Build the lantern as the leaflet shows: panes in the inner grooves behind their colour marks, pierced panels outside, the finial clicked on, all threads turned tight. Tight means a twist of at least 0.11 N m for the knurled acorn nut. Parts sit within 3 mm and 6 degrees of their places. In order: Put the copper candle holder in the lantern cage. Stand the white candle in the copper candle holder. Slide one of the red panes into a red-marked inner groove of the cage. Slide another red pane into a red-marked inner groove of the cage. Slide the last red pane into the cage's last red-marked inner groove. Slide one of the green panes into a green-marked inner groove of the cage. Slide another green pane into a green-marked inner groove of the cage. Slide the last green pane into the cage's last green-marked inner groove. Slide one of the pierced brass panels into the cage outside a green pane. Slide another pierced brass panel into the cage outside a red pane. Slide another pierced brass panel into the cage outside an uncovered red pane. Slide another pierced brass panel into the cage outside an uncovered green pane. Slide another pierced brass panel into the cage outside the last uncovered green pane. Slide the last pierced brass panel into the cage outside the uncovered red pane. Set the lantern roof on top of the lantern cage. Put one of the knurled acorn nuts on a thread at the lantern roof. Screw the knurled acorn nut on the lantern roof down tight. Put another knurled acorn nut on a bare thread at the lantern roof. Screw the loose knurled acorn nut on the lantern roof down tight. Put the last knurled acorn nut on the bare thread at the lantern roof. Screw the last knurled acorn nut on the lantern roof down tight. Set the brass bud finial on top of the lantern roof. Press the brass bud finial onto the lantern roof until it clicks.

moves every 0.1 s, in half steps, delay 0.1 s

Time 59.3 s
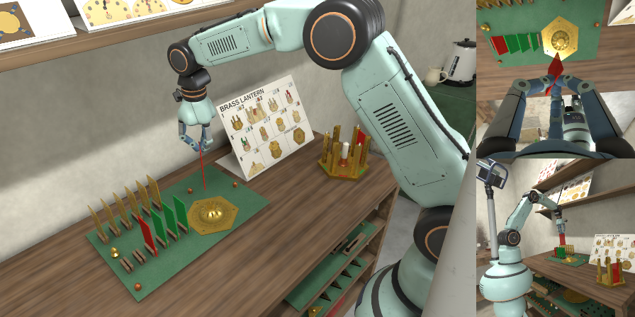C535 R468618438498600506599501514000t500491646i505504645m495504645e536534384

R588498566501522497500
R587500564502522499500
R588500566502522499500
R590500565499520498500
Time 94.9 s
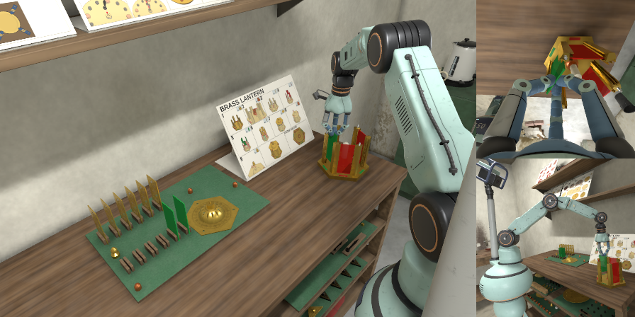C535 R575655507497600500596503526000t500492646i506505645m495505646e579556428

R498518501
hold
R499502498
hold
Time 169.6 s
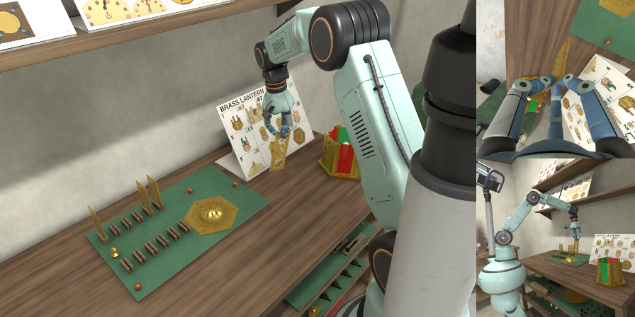C535 R527629470514599501447507585000t500492646i505504646m495504646e540538390

R598488544502540490500
R598490544504538489500
R601490545504538489500
R598488544505538487500
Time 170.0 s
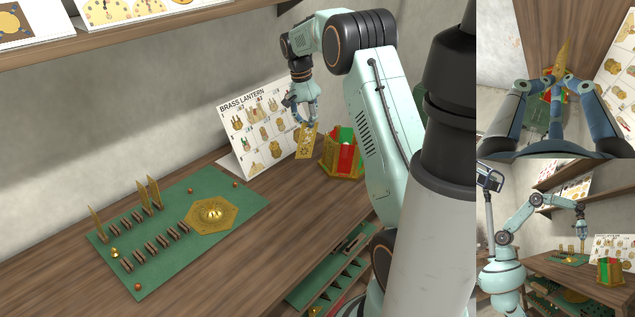C535 R552626481522597497479508598000t500492646i505504646m495504646e550546400

R598488544505538487500
R595490543506538489500
R593490542506536489500
R577494536506530489500
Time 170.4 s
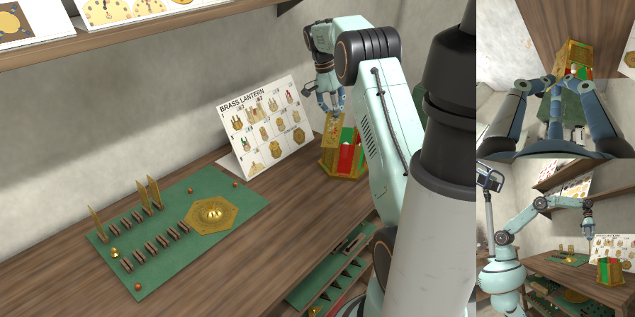C535 R571624489528596493506506600000t500492646i505504646m495504646e556554407

R558502527504522489500
R533512516504512494500
R516520506503506497500
R505514502
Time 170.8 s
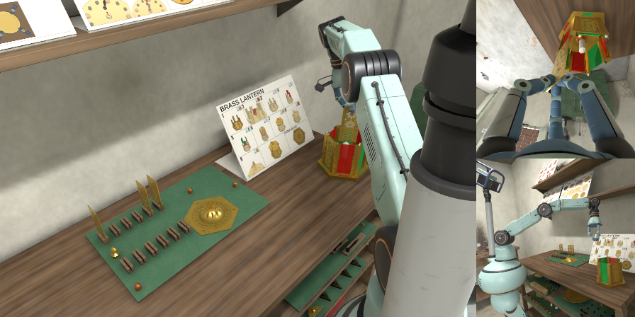C535 R584624495532594490523502597000t500492646i505504646m495504646e562566414

hold
hold
hold
hold
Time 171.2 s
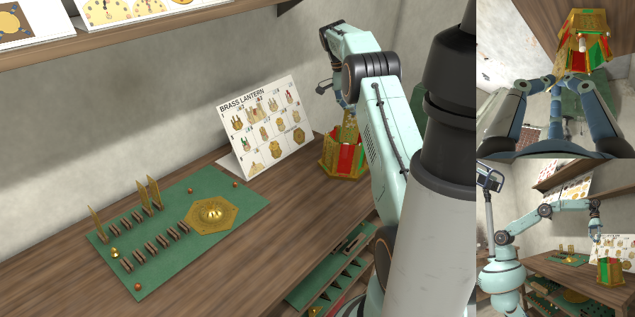C535 R585626496533594491524501597000t500492646i505504646m495504646e562566415

hold
R499502498
R501506497
R502506499
R502506499
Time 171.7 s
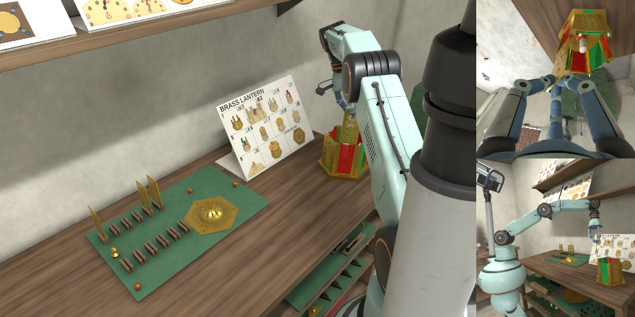C535 R585627495533594490524501597000t500492646i505504646m495504646e562566414

R500508500
R500510500
R500510500
R500508500
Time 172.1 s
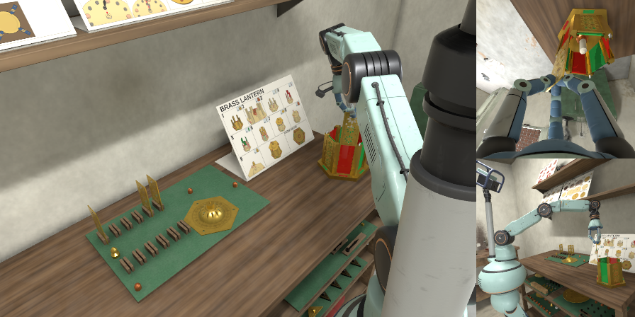C535 R585629495533594490524501597000t500492646i505504646m495504646e562566414

R500506500
hold
hold
hold
R500510500
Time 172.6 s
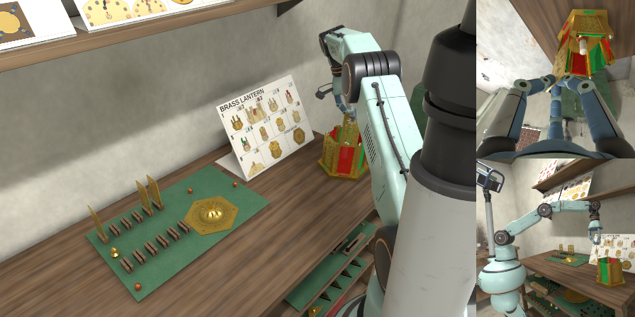C535 R585630495533594490524501597000t500492646i505504646m495504646e562566414

R499524498
R499540498
R498552501
R498560501
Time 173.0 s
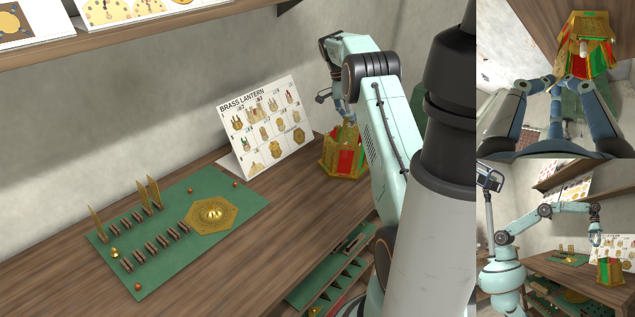C535 R585635495533594491524501597000t500492646i505504646m495504646e562566415

R498560501
R500560500
R500556500500500500500
R500544500
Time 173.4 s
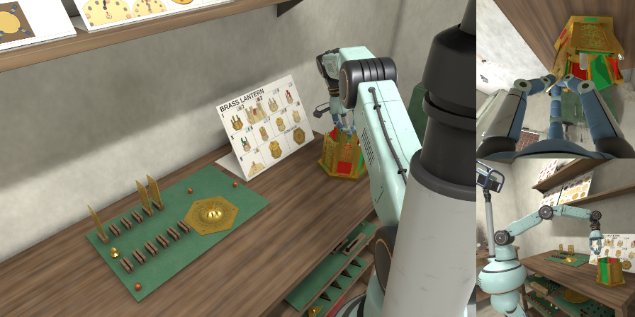C535 R585650495533594490525501597000t500492646i505504646m495504646e561572417

R500530500
R500514500
R500504500
hold
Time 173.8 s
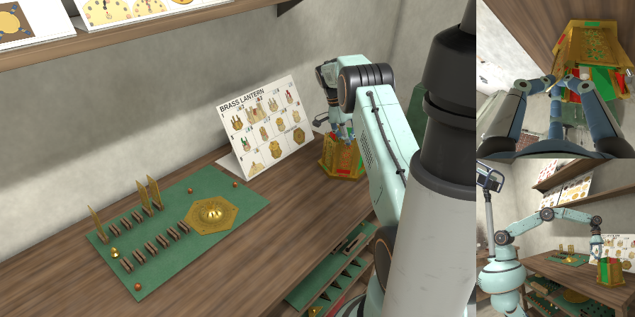C535 R585655495533594490525502597000t500492646i505504646m495504646e561573418

hold
Rt500510494i487492491m513492491
Rt500501500i499500500m501500500
Rt500498500i502501500m498501500
Rt500496500i503502500m497502500
Rt500495499i505502499m495502499
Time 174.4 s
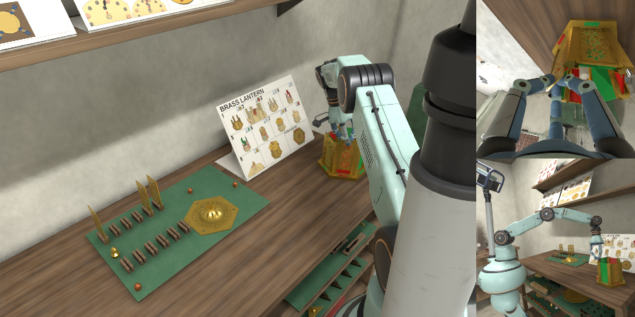C535 R585655495533594490525501597002t500490647i507506647m493506647e561573418

Rt500495500i506502500m494502500
Rt500498500
hold
hold
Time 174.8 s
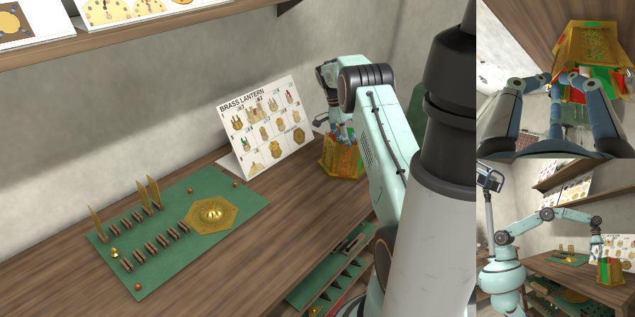C535 R585655495533594490525501597013t500484646i512508646m488508646e561573418

hold
R500492500
R500480500
R500466500
R497454499
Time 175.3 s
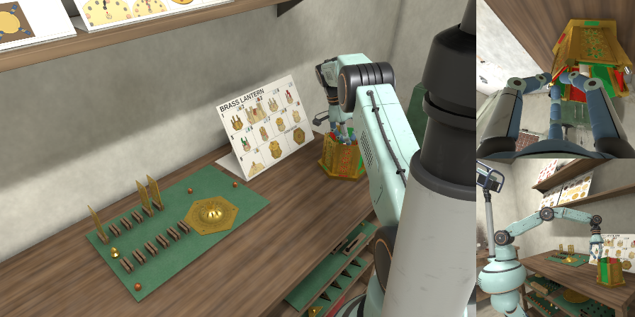C535 R585653495533594490525501597015t500485646i513508646m487508646e561573417

R482454495498494501500t500498500i501500500m499501500
R460468489495484504500
R435484483493474510500
R413496477492464512500m499500500
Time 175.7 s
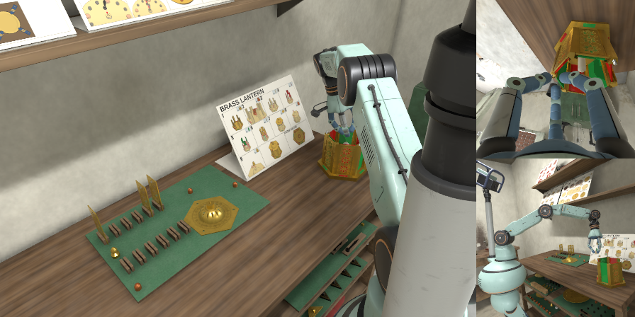C535 R579644494532594491516504599017t500483646i514508646m486509646e558565414

R402502475492458512500
R397504473492458512500
R394502472494456511500
R394502472495456513500
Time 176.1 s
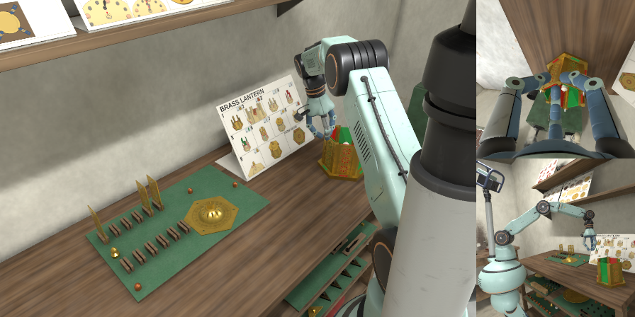C535 R557645488526597495484509598017t500483646i514508646m485509646e548556408

R397502473495456513500
R397502473494456511500
R397502473496456511500
R395502474498456510500
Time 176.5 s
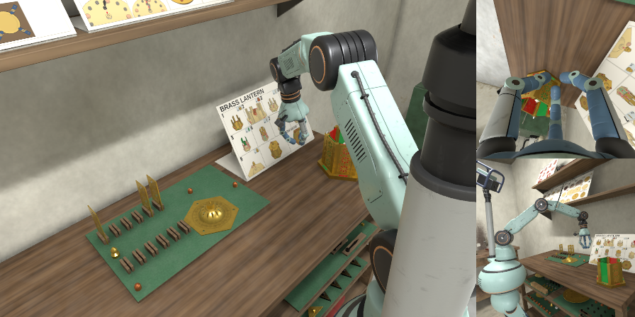C535 R537645483519598499455510589017t500483646i514508646m485509646e542553404

R395502474499456512500
R396502472500456509500
R397502473500454509500
R395502474500454509500
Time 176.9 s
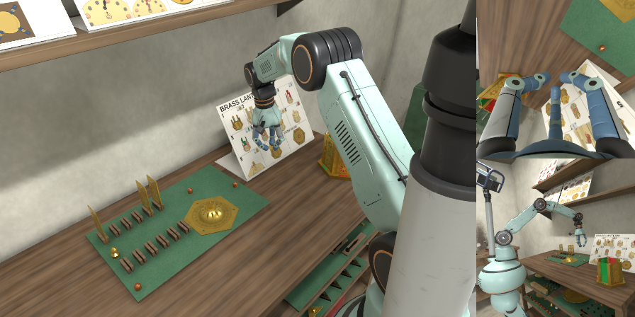C535 R513646477512599503428507569017t500483646i514508646m485509646e533550400

R395502474501456508500
R397502473503456507500
R397502473503454507500
R397504473503454507500
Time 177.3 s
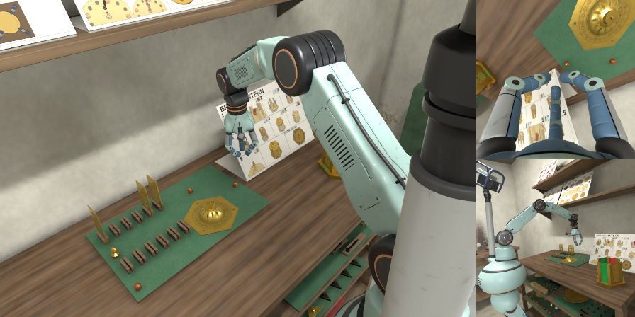C535 R490646472505600507408502540017t500483646i514508646m485509646e525551396

R397504473505456507500
R395502474507456506500
R397502473507454506500
R397502473507454506500
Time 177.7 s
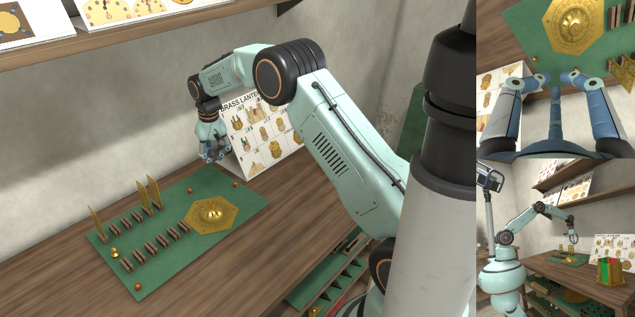C535 R467647466498599511400497507017t500483646i514508646m485509646e516554392

R395504474509456505500
R395504474511456504500
R397504473511456504500
R395502474511454504500
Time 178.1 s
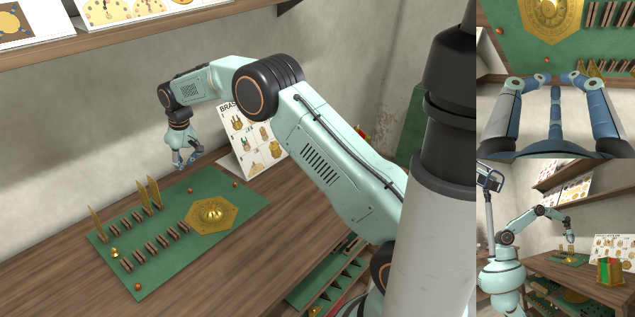C535 R444647460490598515404495472017t500483646i514508646m485509646e506559389

R399502474512456501500
R402504475512460501500
R415512481512466501500
R436526484510474502500
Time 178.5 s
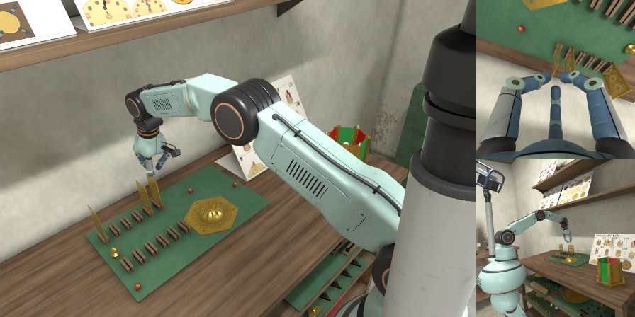C535 R421648454484597519419498442017t500483646i514508646m485509646e496570386

R461534491505484502500
R481532497503492501500
R496522500
R500512500501500502500
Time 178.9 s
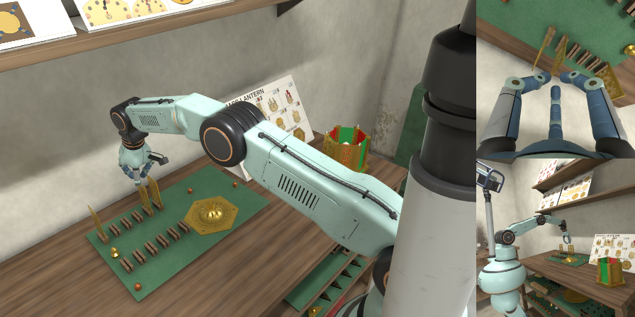C535 R411654452481596521427500431017t500483646i514508646m485509646e491580386

hold
hold
R500506500
R501512502500498500500
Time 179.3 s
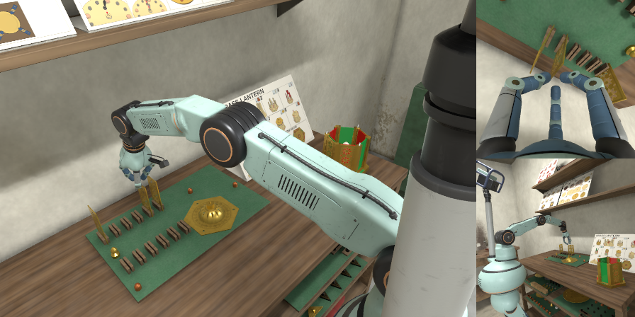C535 R411656452480596521428500431017t500483646i514508646m485509646e491580386

R499520503
R499524503t500504500i496498500m504498500
R501522502
R500516500t500504500i496498500m504498500
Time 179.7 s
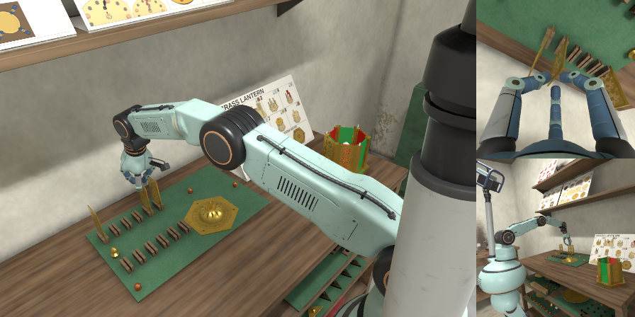C535 R411660452480596521428500430016t500484646i514508646m486508647e491582386

R500508500t500504500i496498500m504497500
Rt500504500i496498500m504497500
Rt500504500i496497500m504497500
Rt500499500i496497500m501500500
